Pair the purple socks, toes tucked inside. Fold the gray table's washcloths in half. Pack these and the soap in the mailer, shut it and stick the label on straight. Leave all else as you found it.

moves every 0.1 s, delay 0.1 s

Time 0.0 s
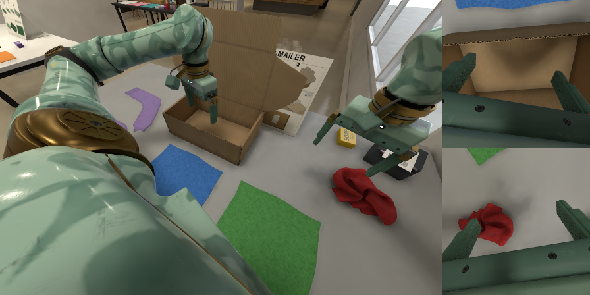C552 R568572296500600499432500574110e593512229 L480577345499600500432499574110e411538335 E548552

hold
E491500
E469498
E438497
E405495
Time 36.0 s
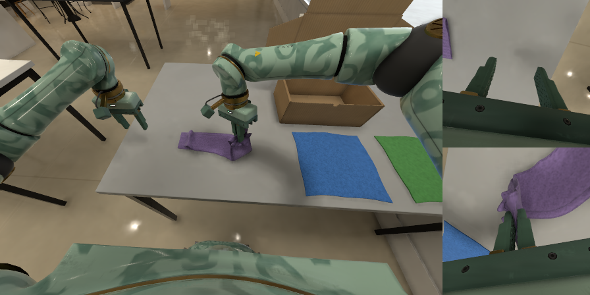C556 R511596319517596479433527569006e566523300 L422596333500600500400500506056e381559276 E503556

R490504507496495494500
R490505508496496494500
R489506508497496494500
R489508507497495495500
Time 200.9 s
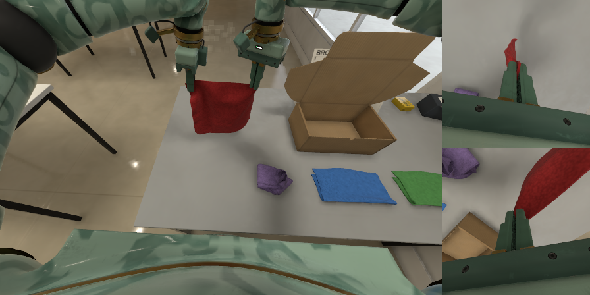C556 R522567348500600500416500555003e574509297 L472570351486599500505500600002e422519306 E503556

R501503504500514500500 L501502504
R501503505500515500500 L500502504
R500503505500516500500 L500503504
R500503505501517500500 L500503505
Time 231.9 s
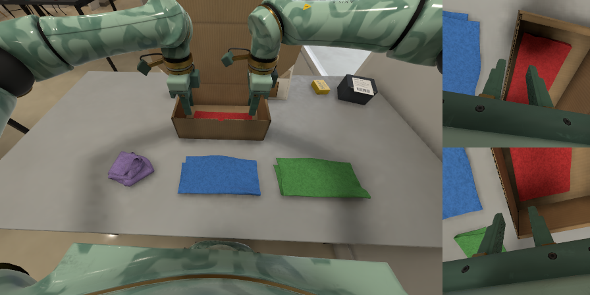C556 R521580336500600500503500600035e581515295 L470580337500600500504500600034e408526301 E503556

R500505466501501499500 L501505464501500500500
R499507463501501500503 L499507462501500500503
R498511460501500500500 L498511459501500500500
R499515458501500500500e510512498 L498515457
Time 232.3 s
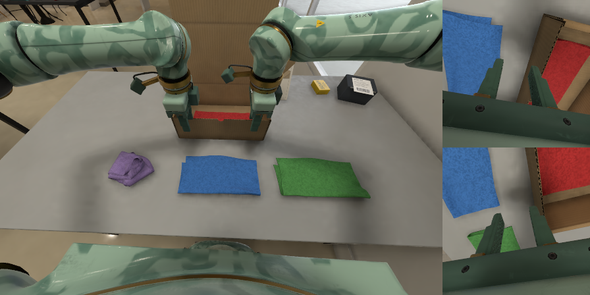C556 R521582321500600502504497600038e587515293 L471582322500600503504497600037e402525298 E503556

R499519458501500500500e509514499 L498519457500500500500
R498522459 L499522459501500500500
R498524460501500500500 L499524460
R498525462501500500503 L498524462500500500503
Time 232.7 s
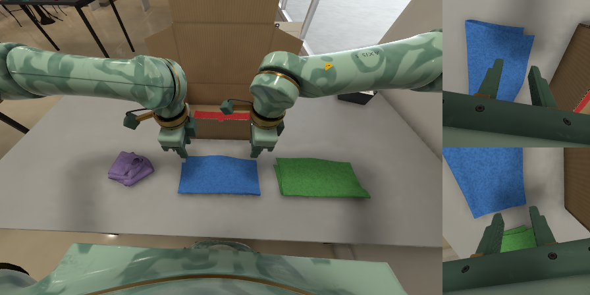C556 R520590303500600505504495600038e591521292 L470591304500600505504495600037e399528297 E503556

R499526465 L499525465501500500500
R499527468500500500500 L499527468
R499527474501500500500 L499527474
R499526481 L499526480500500499500
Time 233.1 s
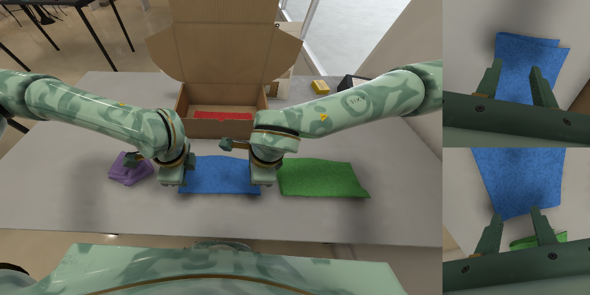C556 R520602287501600506504494600041e589528294 L470602288500600507503493600040e400535298 E503556

R499525488 L500525487
R500522492 L500522492
R500513496 L500513496
hold
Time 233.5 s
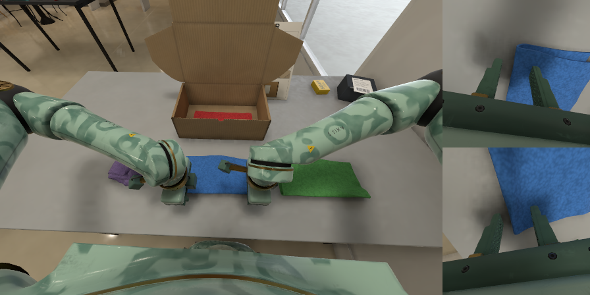C556 R520613281501600507504493600041e586536296 L470613282501600507503493600040e401544297 E503556

hold
hold
R500502500 L500502500
R500507500 L500506500
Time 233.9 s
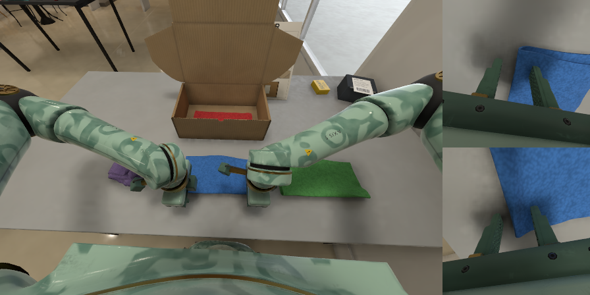C556 R520614281501600507504493600041e586537296 L470615282501600507503493600040e401545297 E503556

R500508500 L500507500
R500505500 L500506500
R501504500 L500505500
L500503500
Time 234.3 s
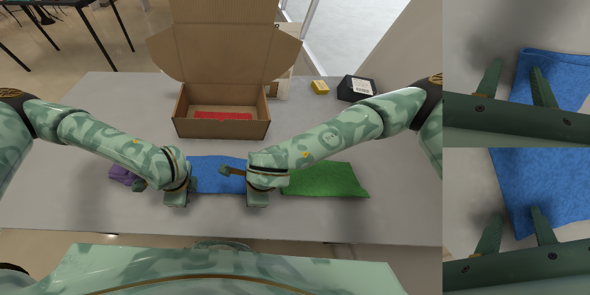C556 R520616281501600507504493600041e585538296 L470616282501600507503493600040e401547297 E503556

R500503500
hold
R500502500500500500496 L500502500499500500496
L500502501
R501502501500499500492 L500502501499500500496
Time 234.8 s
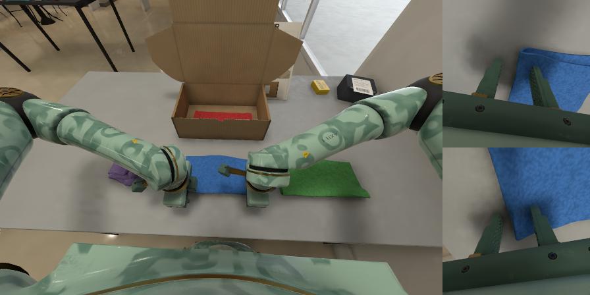C556 R520616281501600507504493600041e585538296 L470616282501600507503493600037e401546297 E503556

R501502502 L500502501
R501502502499500500496 L500503501499500500496
hold
R500502502499501500495 L500502501500500500496
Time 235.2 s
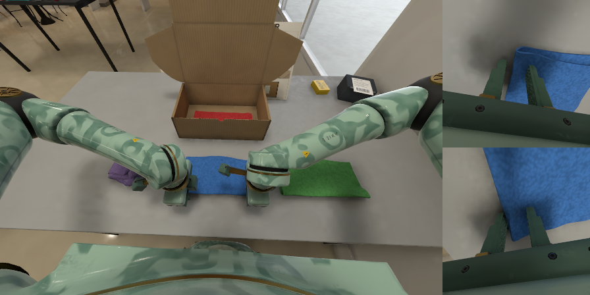C556 R520616282500600507503493600029e586538296 L470616283501600507504493600029e401546297 E503556

L500502502
R501503502500500500497 L500503502499500500497
R501503502
R501502502500500500497 L500502502499499500495
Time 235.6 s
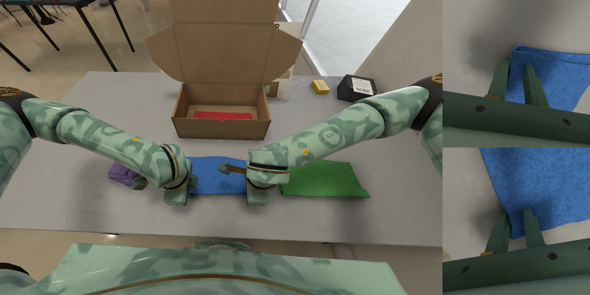C556 R520616282500600507504493600021e586538296 L470616283501600508504492600022e401546297 E503556

hold
R500503502499500500496 L500503502500500501497
R500502503
R501502502500500500496 L500502502499500500495
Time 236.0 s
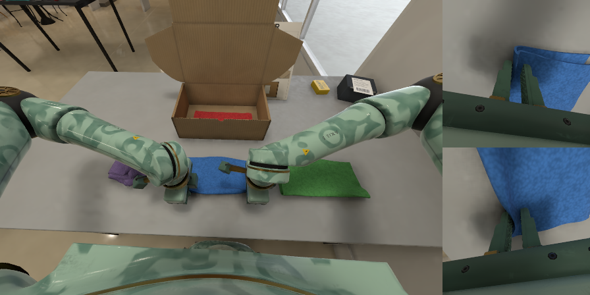C556 R520616283500600507503493600014e586538296 L470616284501600507503493600014e401546297 E503556

R501503502
R501503502499500500497 L499503502500500500497
R501502503 L499503503
R500503503500500499497 L500503503500500500497
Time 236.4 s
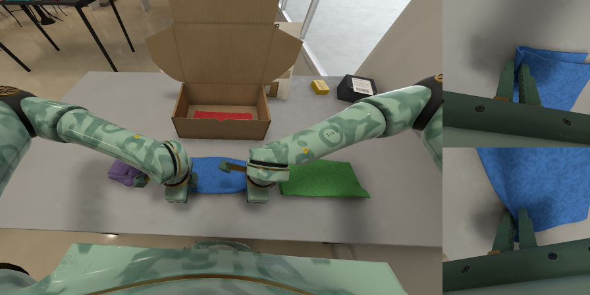C556 R520616284500600507503493600008e587538296 L470616285501600507503493600008e401546297 E503556

R500503503 L500502503
R501502503 L499503503
L499503503
R501503502
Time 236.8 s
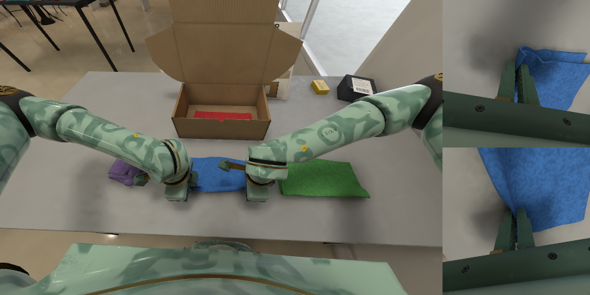C556 R520616285501600507503493600005e586537296 L470615286501600507504493600006e401546297 E503556

R500503502500500500490
hold
hold
hold
hold
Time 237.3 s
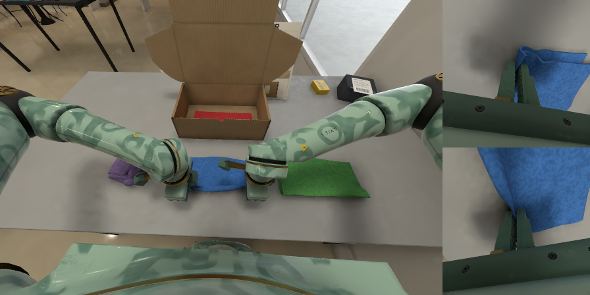C556 R520616285501600507503493600004e586537296 L470615286501600507504493600006e400546297 E503556

R500493503499501500500 L499493505
R500483506 L498484509499500501500
R500476508499500500500 L498478511
R500472509499500500500 L499473511499499501500
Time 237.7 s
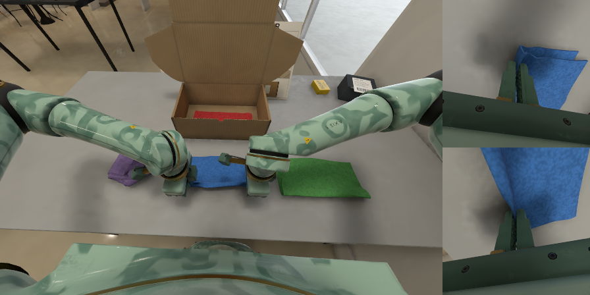C556 R520611286500600506504494600004e587535295 L469611288500600506504494600004e400542297 E503556

R500469511498500500500 L500469512498499501500
R501467513 L500467514
R501465515498500500500 L500465516498500500500
R501463516498500500500 L500464517
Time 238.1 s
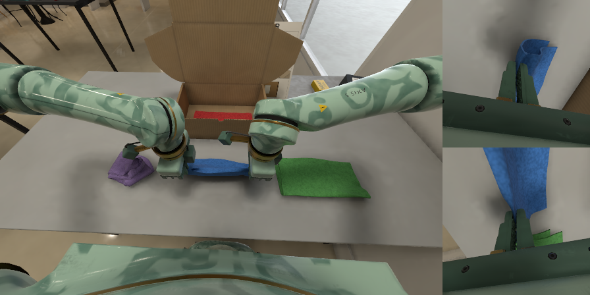C556 R520597292500600504504496600004e590526294 L469597294500600504503496600004e399531297 E503556

R501461518498500500500 L500462518498500501500
R501460519498500500500 L501460519498500501500
R502458519 L501459519
R501457518499500500500 L500458519499500500500
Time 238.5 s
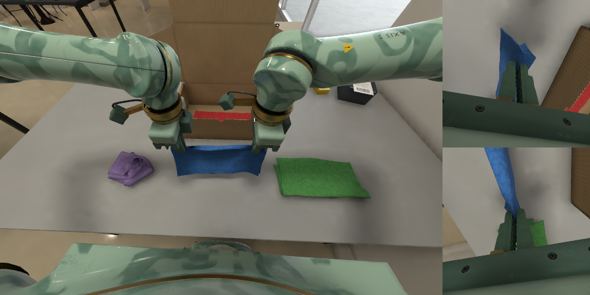C556 R520579301500600501504499600004e591516291 L470579302500600501503499600004e398520295 E503556

R501459520 L500459520
R501462522499500499500 L501462522499500501500
R502466526 L501466527
R502471531 L501471532
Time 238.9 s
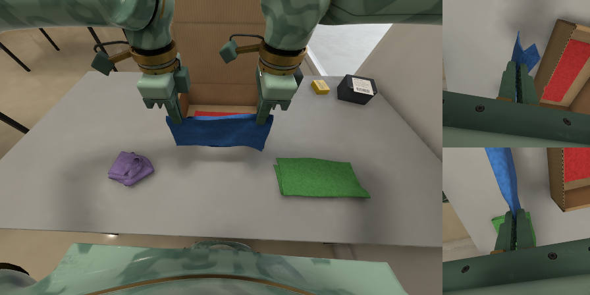C556 R520562310500600500504500600004e590506288 L470562312500600500503500600004e400509294 E503556

R502477535 L501477535
R502483538 L502483538
R502491537 L502491538
R502497535 L501498536
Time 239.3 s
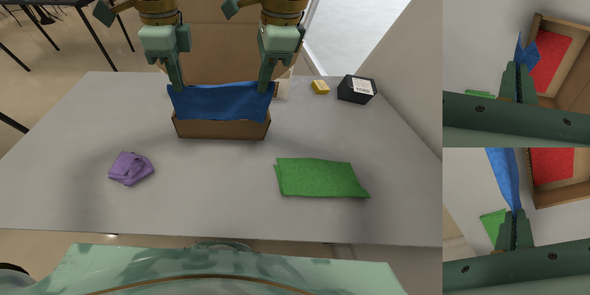C556 R521552326500600499504501600004e584500289 L471552328500600499503501600004e406505295 E503556

R502500533 L501501533501500500500
R502501531 L501501531
R502501528 L501501527
R502501523 L500501523
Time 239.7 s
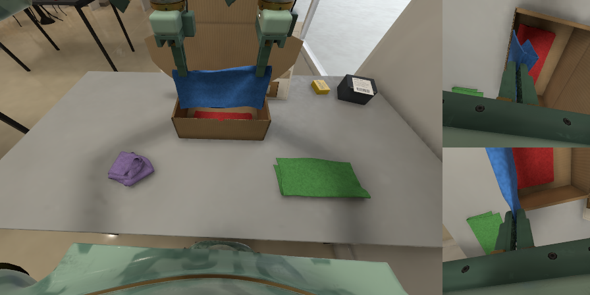C556 R522552341500600499504501600004e576501291 L471552343500600499503501600004e414507299 E503556

R501501513 L500501513
hold
R501501499500500500500
hold
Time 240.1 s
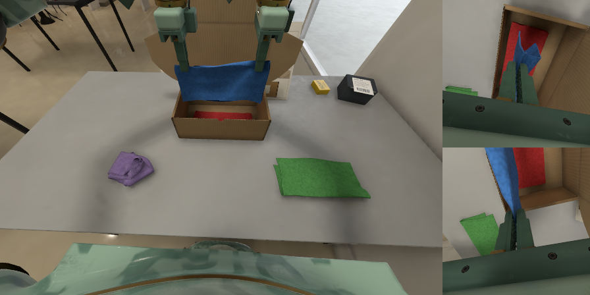C556 R522552346500600500504500600004e572502293 L471552347500600500503500600004e418509300 E503556

R500500500
hold
R500502498 L499502499
R500508496 L500508497
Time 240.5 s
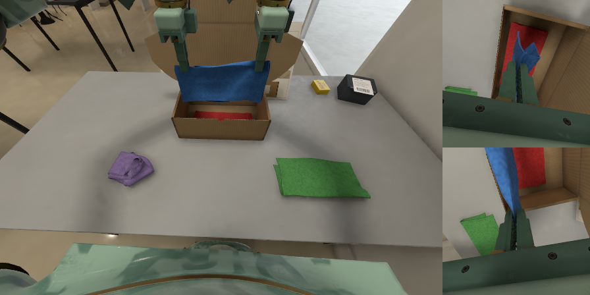C556 R522552346500600500504500600004e572502293 L471552347500600500503500600004e418509300 E503556

R500513494 L500513494
R499516493 L500516493
R499517493 L499518493
R499519494 L499519494
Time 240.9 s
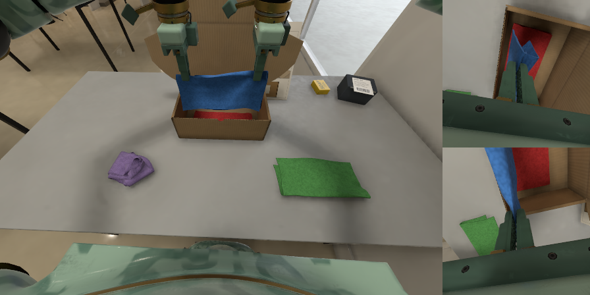C556 R521559343500600500504500600004e574504294 L471559345500600500503500600004e416512301 E503556

R500520495 L500519495
R500520496 L500521496
R500521496 L500522496
R500523496 L500522496
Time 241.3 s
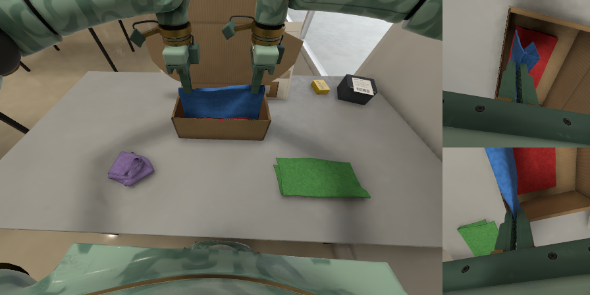C556 R521568342500600500504500600004e577509295 L471568344499600500503500600004e413517301 E503556

R500524497 L500523497
R500524499 L500524499
R500522503 L500523503
R500519509501499500500 L500519509501500499500
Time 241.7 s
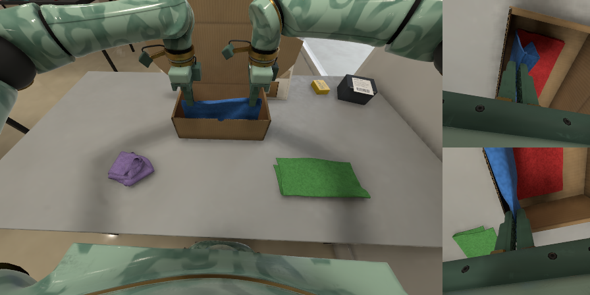C556 R521579341500600500504500600004e578515296 L471579343499600500503500600004e412523302 E503556

R501514515502499499500 L500514515503500499500
R502510521503500499500 L501510521504500500500
R501508525504500500500 L501508525504500500500
R501508525505500500500 L501507525504500500500
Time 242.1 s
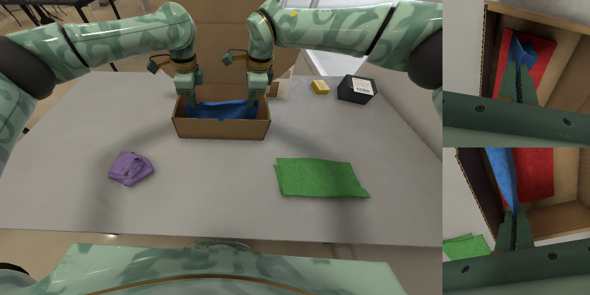C556 R522585349501600503503497600004e574519298 L471585351500600504503496600004e414529303 E503556

R501509524506500500500 L501509524505500500500
R501511521506500500500 L501511522507500500500
R501513520506500500500 L501513520507500499500
R501514519507500500500 L501513519507500499500
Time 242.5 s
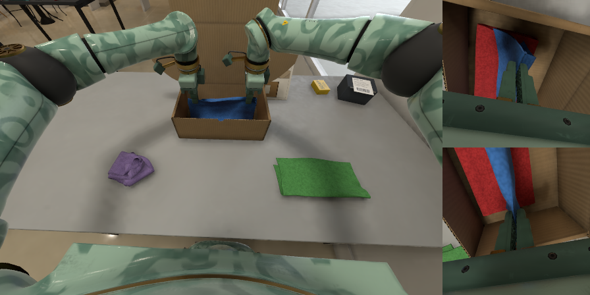C556 R522590359500599510503490599004e570523299 L471590361500599511504489599004e419533305 E503556

R501515517507500499500 L501515518507500500500
R501515516507500499500 L501515516507500500500
R501515515507500500500 L501515514506500500500
R500516512506500500500 L500515512506500500500
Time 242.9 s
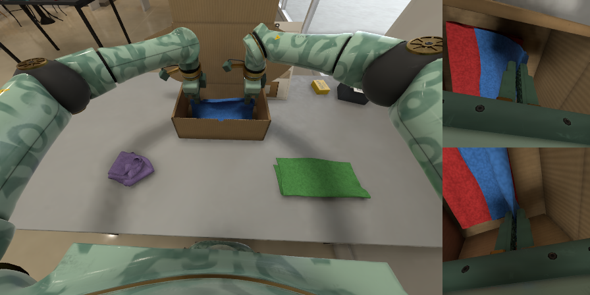C556 R522597367501598519503481598004e566529300 L472597369500598520503480598004e422538305 E503556

R500515510505500500500 L501515510506500500500
R501514509505500500500 L501514509505500499500
R501512507504500500500 L501512507
R500507503 L500506503502500500500
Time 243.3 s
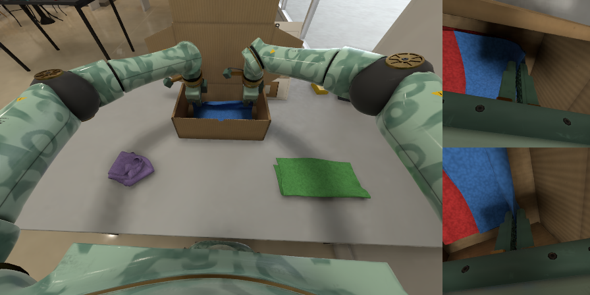C556 R522604371501597526503474597004e565534301 L472604374501596526504474596004e424543305 E503556

hold
hold
hold
hold
R500500500502500500500 L500501500501500500500
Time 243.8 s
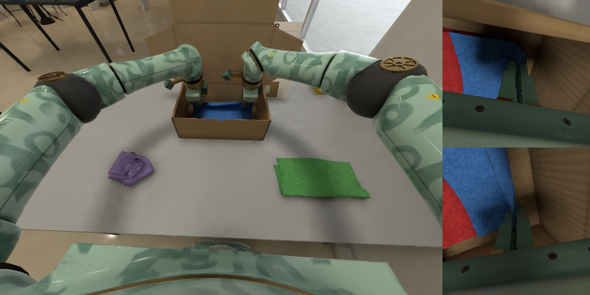C556 R522605372501596527503473596004e564535301 L472605374501596528504472596004e424544305 E503556

R500500501503500500518 L500501500502499500518
R500501502503500500500 L500502500503499500500
R500501502503500500500 L500502502503500500500
R500501503504500500500 L501501503503501499500
